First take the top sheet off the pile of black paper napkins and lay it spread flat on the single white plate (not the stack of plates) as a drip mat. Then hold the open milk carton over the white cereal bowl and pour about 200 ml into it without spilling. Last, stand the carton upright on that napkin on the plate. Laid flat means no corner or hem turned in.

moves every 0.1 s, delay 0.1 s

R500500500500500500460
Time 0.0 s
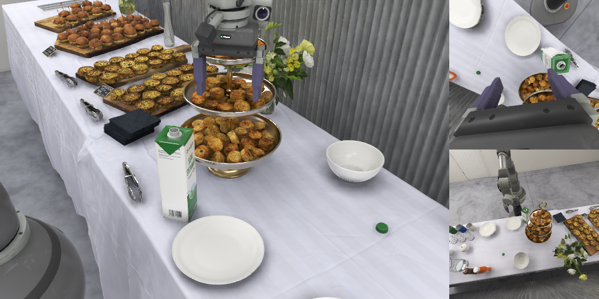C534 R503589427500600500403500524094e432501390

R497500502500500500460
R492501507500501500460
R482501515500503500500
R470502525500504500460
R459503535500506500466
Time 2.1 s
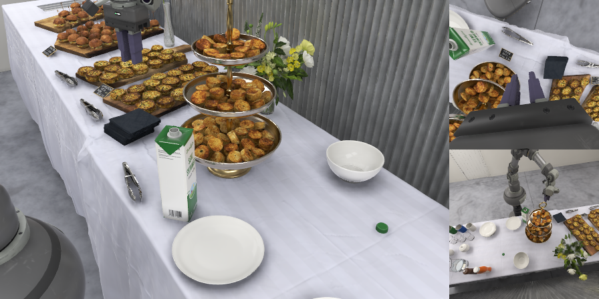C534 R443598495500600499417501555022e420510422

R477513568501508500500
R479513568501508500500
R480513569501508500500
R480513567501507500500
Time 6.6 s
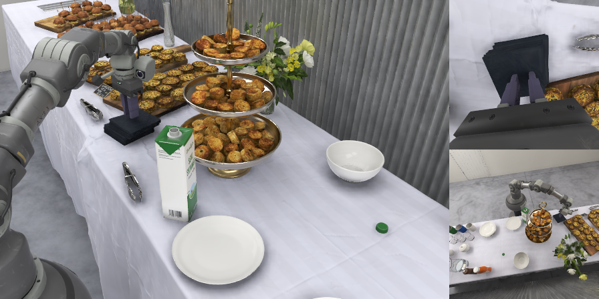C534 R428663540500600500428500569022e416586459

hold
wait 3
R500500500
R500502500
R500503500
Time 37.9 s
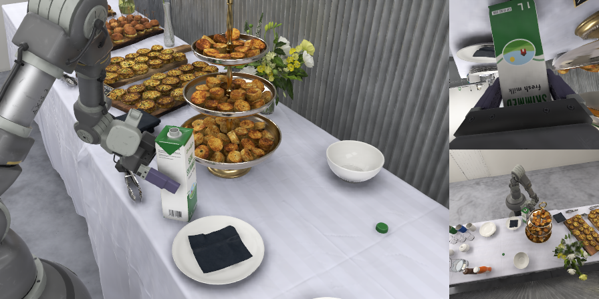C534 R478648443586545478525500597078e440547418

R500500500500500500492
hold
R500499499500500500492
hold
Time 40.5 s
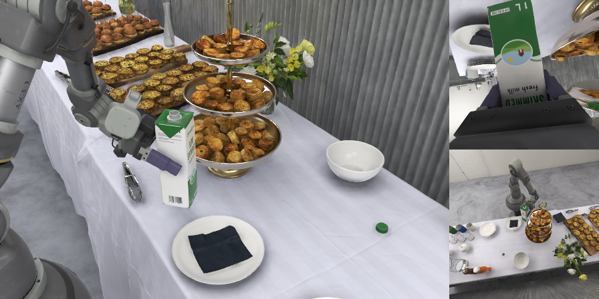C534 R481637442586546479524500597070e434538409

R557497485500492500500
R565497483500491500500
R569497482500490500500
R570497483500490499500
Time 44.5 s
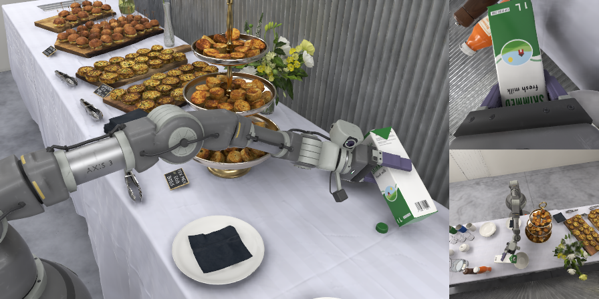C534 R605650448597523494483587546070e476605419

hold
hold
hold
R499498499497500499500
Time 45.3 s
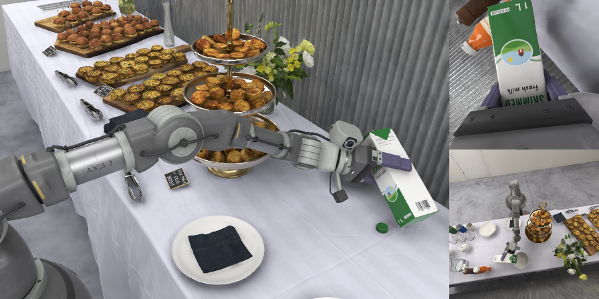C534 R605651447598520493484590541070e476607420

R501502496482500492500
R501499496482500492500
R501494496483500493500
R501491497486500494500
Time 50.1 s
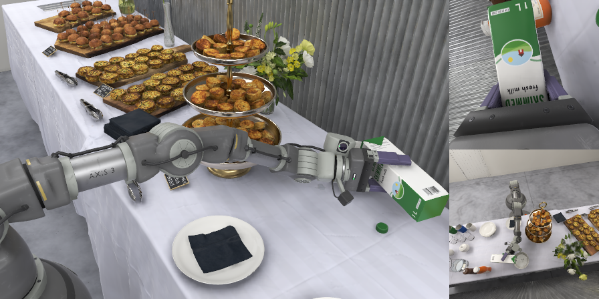C534 R606649445599503488498600506070e476615421

hold
hold
hold
hold
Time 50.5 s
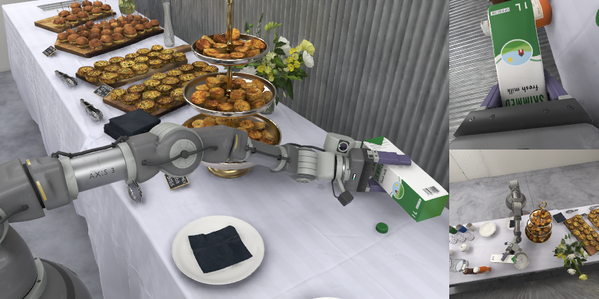C534 R606649445599503488498600506070e476615421

hold
hold
hold
hold
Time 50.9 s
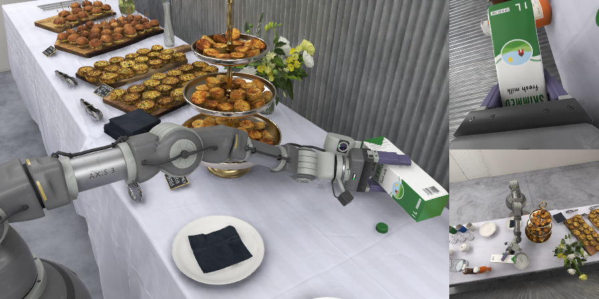C534 R606649445599503488498600506070e476615421

hold
hold
hold
hold
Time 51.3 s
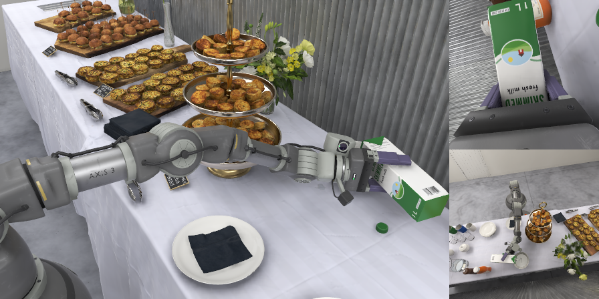C534 R606649445599503488498600506070e476615421

hold
R500499500501500500500
R499501500504500501500
R499505500509500503500
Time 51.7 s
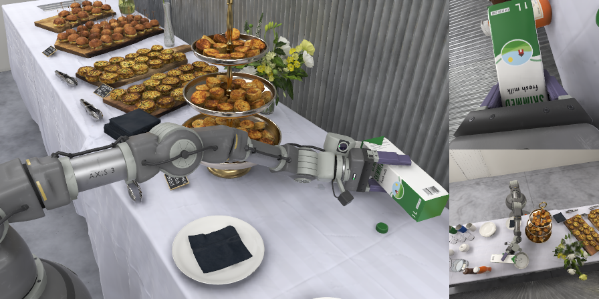C534 R606649445599503488498600506070e476615421

R498508502514500505500
R498508503518500507500
R497505505521500508500
R497497507522500508500
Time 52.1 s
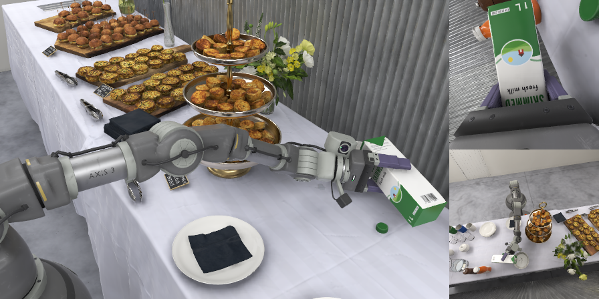C534 R606652446599511490492597522070e476613421

R496489508523500508500
R495482510523500508500
R494479511523500508500
R494478512522500508500
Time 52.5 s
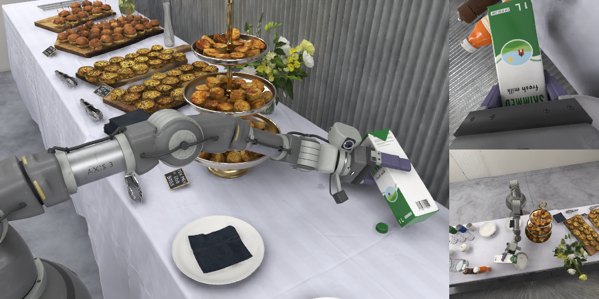C534 R605650449597523494483587546070e476604419

R495477512522500508500
R496478509522500508500
R497478504522500508500
R496479496523501508500e504470480
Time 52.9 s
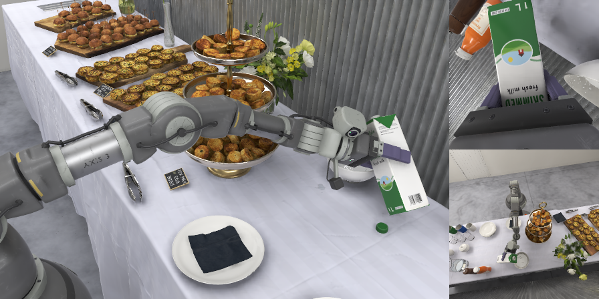C534 R603644452595533501475570567070e476595416

R494480491523502507500e501467480
R487482483523505506500e496460483
R479484477522507506500e489453486
R468488467520511505500e484447486
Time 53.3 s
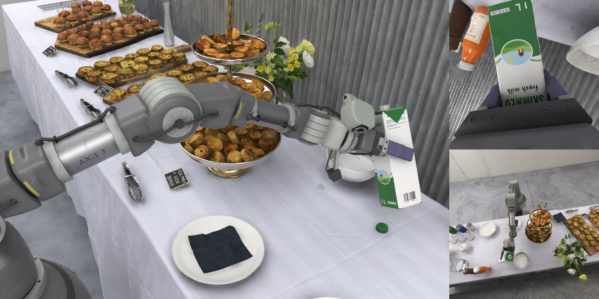C534 R601638449592539508472549583070e475583411

R459491459519514503500
R451494454517517502500
R445496452516518501500
R441497454515519501500
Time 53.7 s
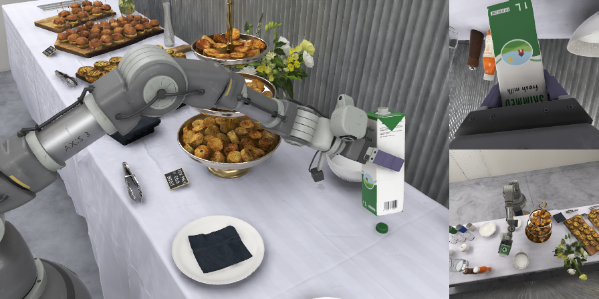C534 R589636437591542503484529594070e469566404

R439497455514519501500
R436497458513520500500
R434498461511520500500
R432498464510521500500
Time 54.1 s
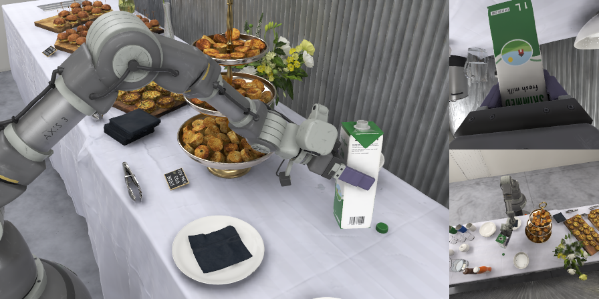C534 R570635424590543491504513599070e460553399

R430498469508521500500
R428498473507521500500
R427498477505521500500
R426498482504521500500
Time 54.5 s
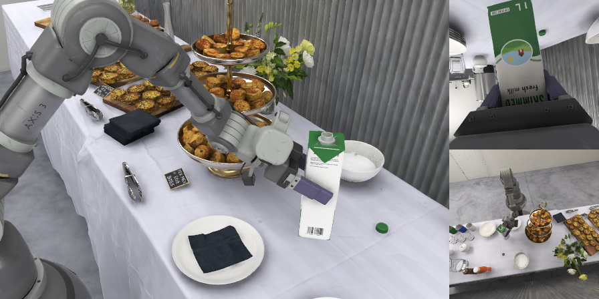C534 R548635414586545476525504597070e450544398

R425498486503521499500
R424498490501520499500
R424498493500520500500
R427498495499519500500
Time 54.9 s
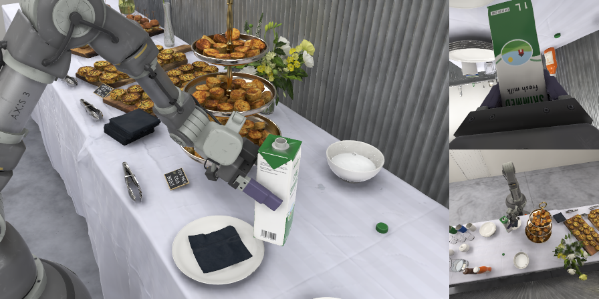C534 R525635410579545460545500589070e441539401

R432498496500518500500
R445499497499514500500
R460498497499511500500
R477499498
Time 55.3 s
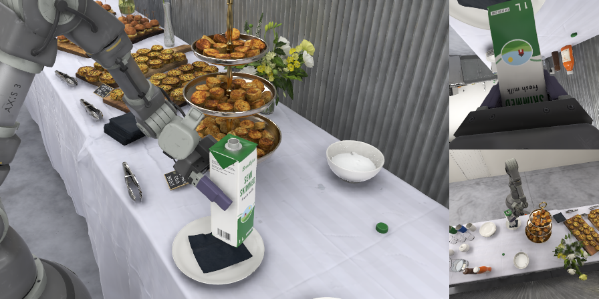C534 R504635409570546446561500579070e435537404

R488499499
hold
hold
hold
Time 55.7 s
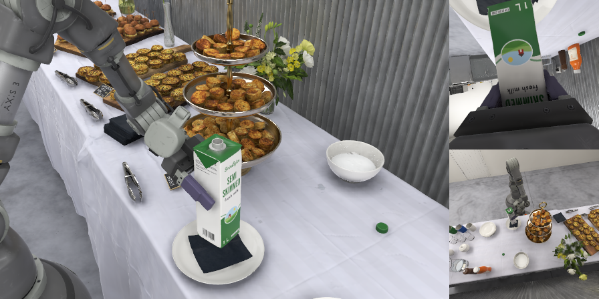C534 R501635409569545443564501577070e435537404

R499498500500500500500
hold
hold
hold
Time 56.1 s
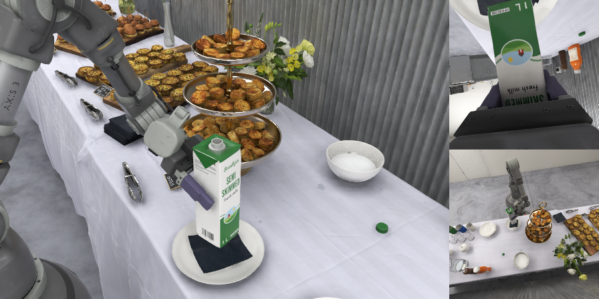C534 R501635409569546443564501577070e435537404

R500499500
hold
hold
hold
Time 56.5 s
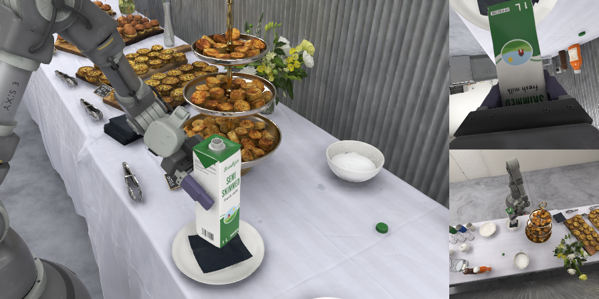C534 R501635409569546443564501577070e435537404

hold
hold
hold
hold
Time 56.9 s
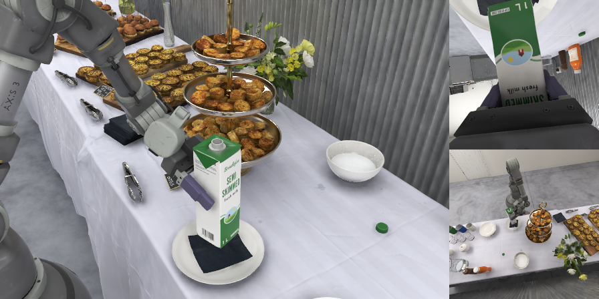C534 R501635409569546443564501577070e435537404

hold
hold
hold
hold
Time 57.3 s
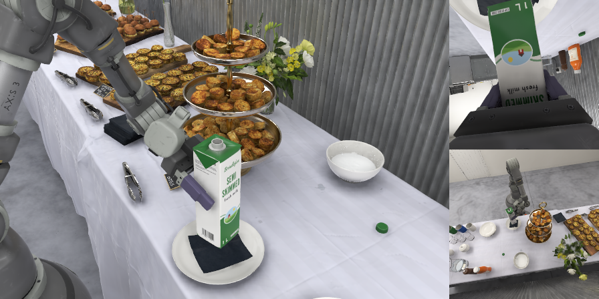C534 R501635409569546443564501577070e435537404

hold
hold
hold
hold
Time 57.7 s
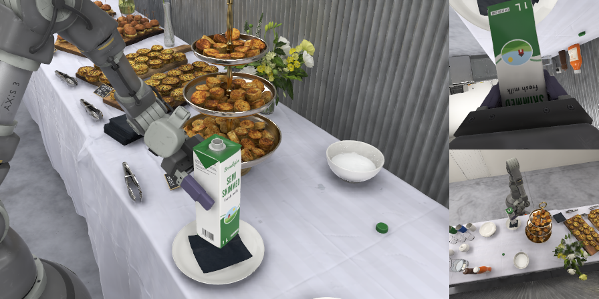C534 R501635409569546443564501577070e435537404

hold
hold
hold
hold
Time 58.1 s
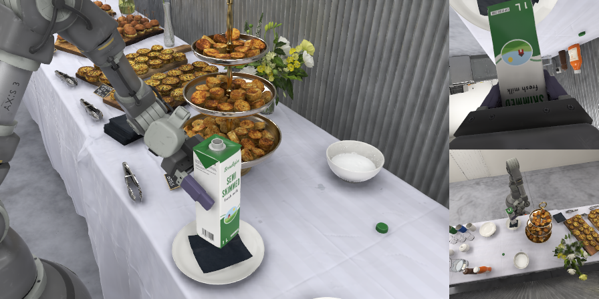C534 R501635409569546443564501577070e435537404

hold
hold
hold
hold
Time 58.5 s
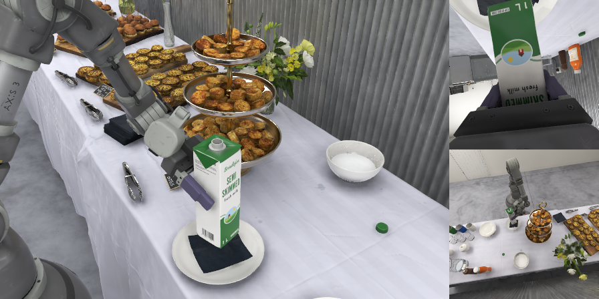C534 R501635409569546443564501577070e435537404

hold
hold
hold
hold
